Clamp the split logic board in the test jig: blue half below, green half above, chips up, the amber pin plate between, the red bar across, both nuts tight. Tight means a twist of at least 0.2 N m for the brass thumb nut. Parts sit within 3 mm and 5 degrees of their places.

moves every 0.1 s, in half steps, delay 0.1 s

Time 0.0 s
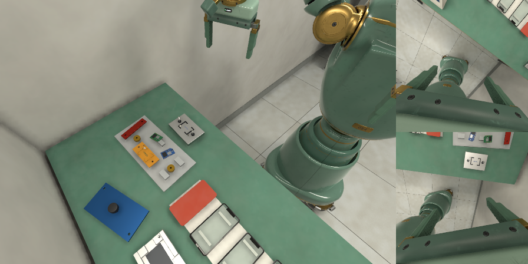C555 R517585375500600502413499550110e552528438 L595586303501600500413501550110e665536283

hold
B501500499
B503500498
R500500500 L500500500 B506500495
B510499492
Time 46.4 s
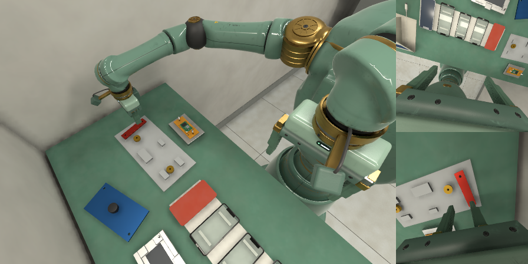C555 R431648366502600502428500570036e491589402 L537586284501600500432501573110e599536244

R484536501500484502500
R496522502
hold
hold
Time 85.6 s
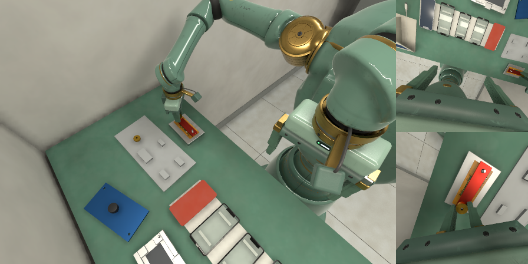C555 R471654375498600500462499407026e510577430 L538586284501600500432501573110e599536244

R500500498500620500500
R500500498500620500500
R500500498500620502500
R500500498500620502500
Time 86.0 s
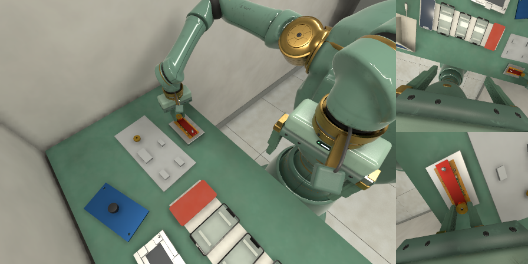C555 R473655374499600502404499471026e509576430 L538586284501600500432501573110e599536244

R500500498498620500500
R500500498498620500500
R500500498500618500500e502502504
R500500498500618500500
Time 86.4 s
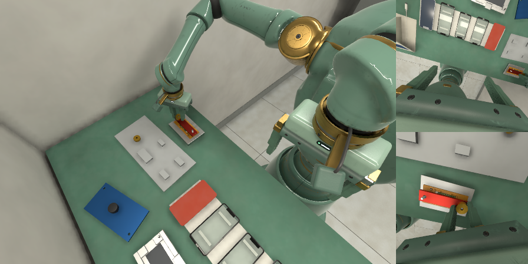C555 R474655373501600502417499556026e509576430 L538586284501600500432501573110e599536244

R500500498500620502500
R500500498500620502500
R500500498500620500500
R500500498500612500500
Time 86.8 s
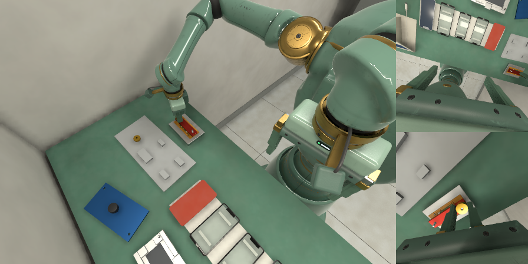C555 R473655371502600501492499600026e509576430 L538586284501600500432501573110e599536244

R500500498500570500500
R500500498500526500500
hold
hold
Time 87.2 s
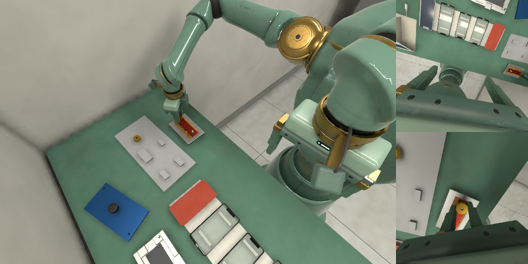C555 R473655371502600501523499597026e509576430 L538586284501600500432501573110e599536244

R502500498500526502500
R502500498500548502500
R502500498498536500500
hold
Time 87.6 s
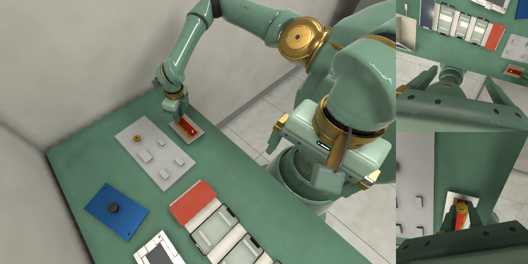C555 R472655371502600500544499590026e509575430 L538586284501600500431501573110e599536244

hold
R500500500500526500500
R500500500500548500500
R500500500500536500500
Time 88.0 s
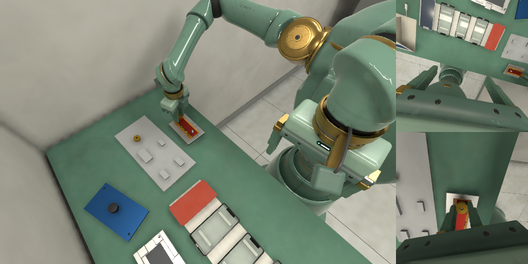C555 R472655371502600500560499580025e509575430 L538586284501600500431501573110e599536244

hold
R500500500500502500500
hold
R500500500500506500500
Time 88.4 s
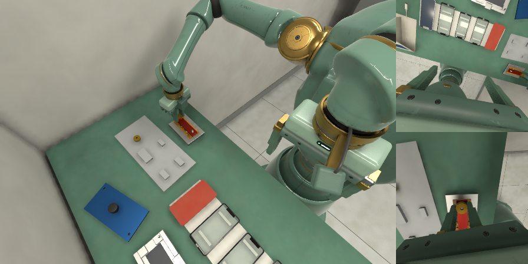C555 R472655371502600500564499577024e509575430 L538586284501600500431501573110e599536244

R500500500500526500500e502508504
R500500500500546500500
R500500500500536500500
hold
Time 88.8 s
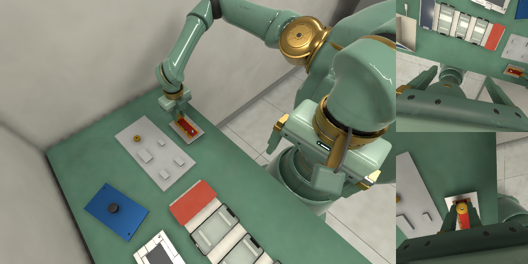C555 R471655371502600499579499562024e509577430 L538586284501600500432501573110e599536244

hold
R500500498500504500515
R500500498500504500511
hold
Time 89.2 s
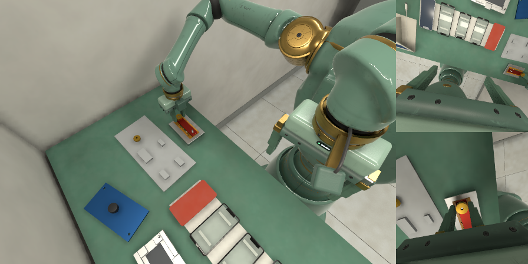C555 R471655371502600499580499560035e509577430 L538586284501600500432501573110e599536244

hold
R502496502
R502490502
R500484500
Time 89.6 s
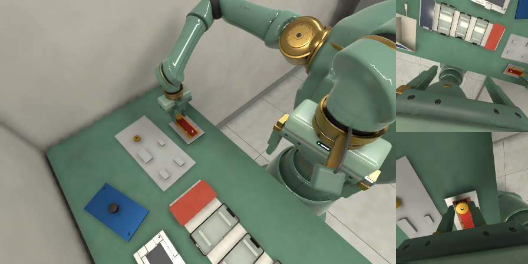C555 R471654371502600499580499560035e510576430 L538586284501600500432501573110e599536244

R500482500
R502482500
R502488500
hold
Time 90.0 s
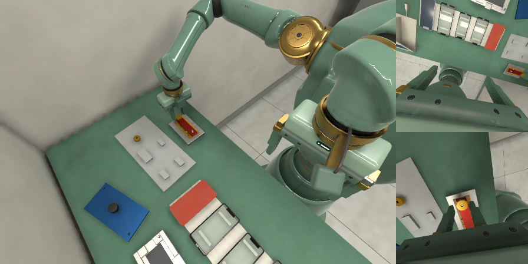C555 R471651371502600499580499560035e510575430 L538586284501600500432501573110e599536244

hold
hold
R496486498500498500500
R484474493500494500500
R457468481500488502500
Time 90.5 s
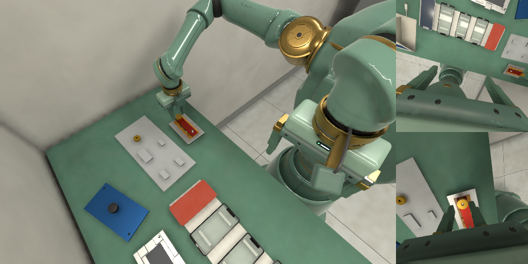C555 R470648370502600499579499561035e510576430 L538586284501600500432501573110e599536244

R428470467500482500500
R407478458500476500500
R397490453500472500500
R395502451500470502500
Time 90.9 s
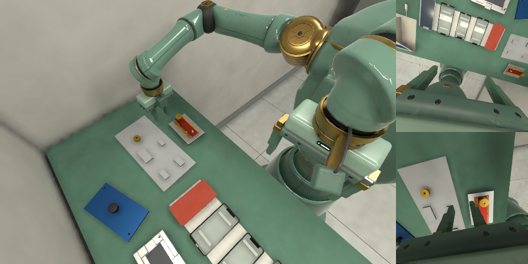C555 R452643362503600499568499573035e500588418 L537586284501600500432501573110e599536244

R399510451500472502500
R413526458502476502500
R432540467502480504500
R461542483
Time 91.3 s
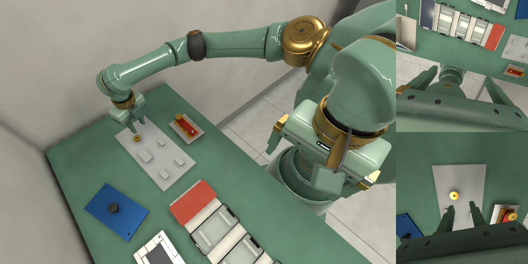C555 R433649353504600500553498585035e491598397 L537586284501600500432501573110e599536244

R484534495500496504500
R496518500
R500506500
hold
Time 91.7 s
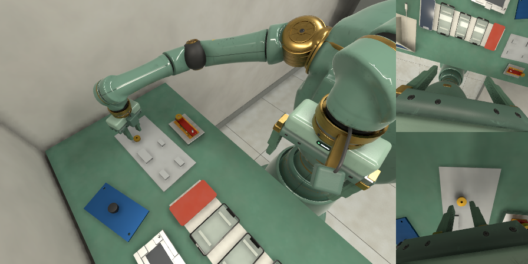C555 R431654352502600500552499586035e491600394 L538586284501600500432501573110e599536244

hold
R500516502
R500534502
R500538500
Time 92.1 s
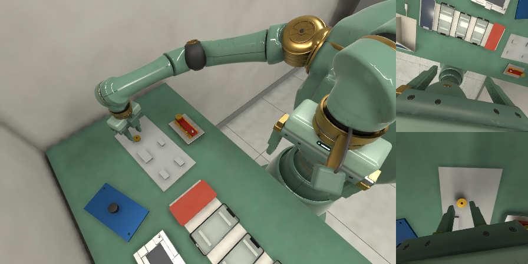C555 R431657352502600500552499585035e491601394 L538586284501600500431501573110e599536244

R500532500
R502518500
R502506500
hold
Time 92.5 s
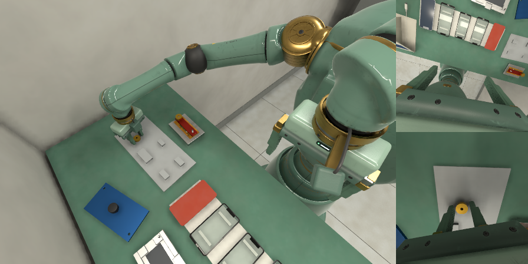C555 R431662352502600500552499586035e492603393 L538586284501600500432501573110e599536244

hold
R500498500500500500482
hold
hold
hold
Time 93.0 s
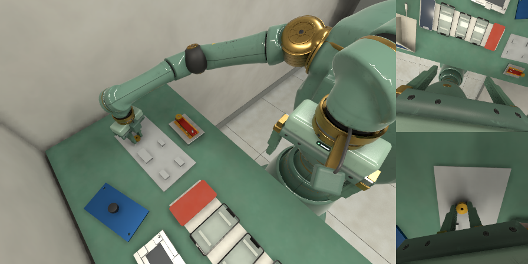C555 R431662352502600500552499586024e492603393 L537586284501600500432501573110e599536244

R502496500
R502486500500500500491
R502474502
R500468502
R500468500
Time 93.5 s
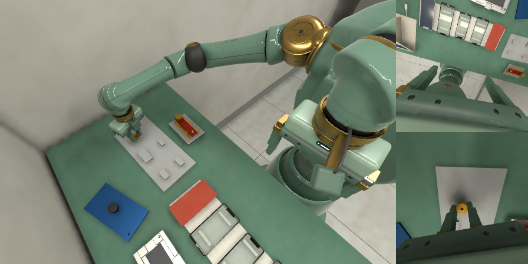C555 R431658352502600500552499586024e492601394 L538586284501600500432501573110e599536244

R500478498
hold
hold
hold
R504484502500492500500
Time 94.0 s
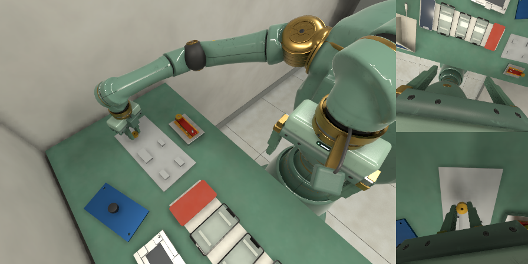C555 R431655352502600500552499586024e491600394 L537586284501600500432501573110e599536244

R510470501500480500500
R518464501500454500500
R528466502500428500500
R534472502500412500500
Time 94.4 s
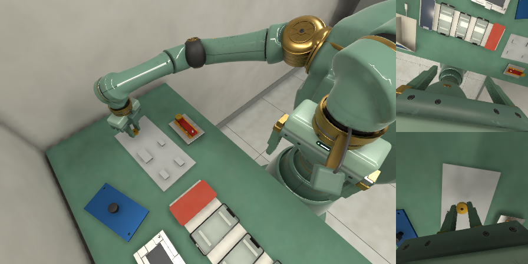C555 R434649352501600500529499596024e492598398 L537586284501600500432501573110e599536244

R536480502500406498500
R536484502500404498500
R536488502502402498500
R536490502500402500500
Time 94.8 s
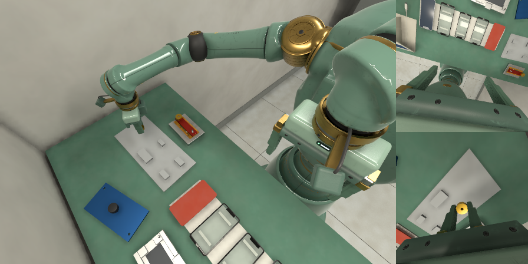C555 R443645353501600501460499592024e494597404 L537586284501600500432501573110e599536244

R536492502500404500500
R538494503500404498500
R538496501502402498500
R536496500500402500500
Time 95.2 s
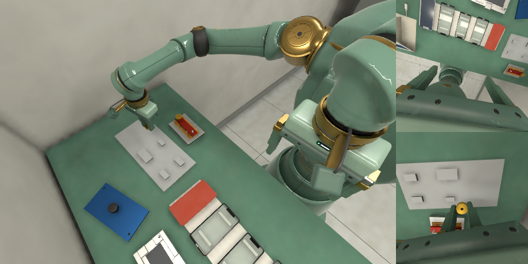C555 R451644355500600502409499542024e496596410 L538586284501600500432501573110e599536244

R536496502500402500500
R536496502500404500500
R536498500500404498500
R538500501500402498500
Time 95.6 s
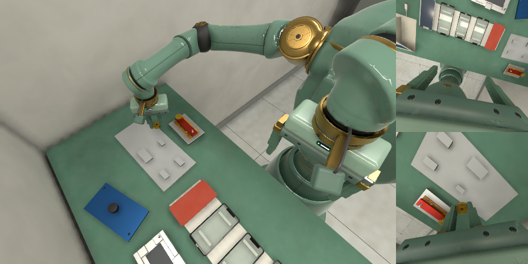C555 R457643357498600501404498471024e499595414 L538586284501600500432501573110e599536244

R536498502500402500500
R536498504500404500500
R536500502500404500500
R536500500500402500500
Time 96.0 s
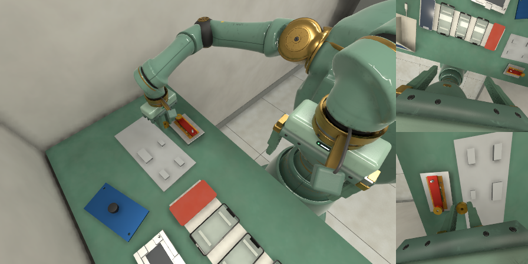C555 R464643357498600500448499414024e501593418 L538586284501600500432501573110e599536244

R536500502500402500500
R538502503500402498500
R536502502500404498500
R536504502500404500500
